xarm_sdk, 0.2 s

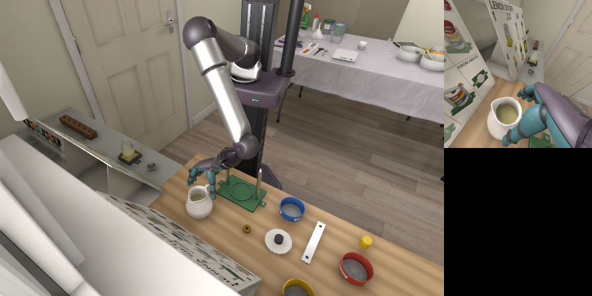R 568 47 95, 32 -6 -94, -20 -98 0, 88, tips 15 -4 125, 21 98 127, 4 100 126, -12 100 122, -28 98 106. Base. Camera 1053 343 771, -69 -31 -66, -41 91 0
arm.set_servo_cartesian([568.2, 46.8, 94.7, -179.9, -19.1, -11.8])
arm.set_gripper_position(781)
arm.move_thumb(15.0, -4.4, 125.3)
arm.move_index(21.1, 97.6, 126.6)
arm.move_middle(3.8, 100.0, 126.3)
arm.move_ring(-12.5, 100.1, 121.8)
arm.move_little(-27.5, 97.7, 105.8)
base.move(0.0, 0.0, 0.0)

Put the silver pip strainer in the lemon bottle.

arm.set_servo_cartesian([553.8, 49.1, 135.0, -180.0, -19.0, -11.8])
arm.set_gripper_position(842)
arm.move_thumb(15.0, -8.4, 124.3)
arm.move_index(21.1, 101.4, 125.8)
arm.move_middle(3.8, 102.7, 125.5)
arm.move_ring(-12.4, 102.8, 121.7)
arm.move_little(-27.8, 101.4, 104.3)
base.move(0.0, -0.1, 0.0)
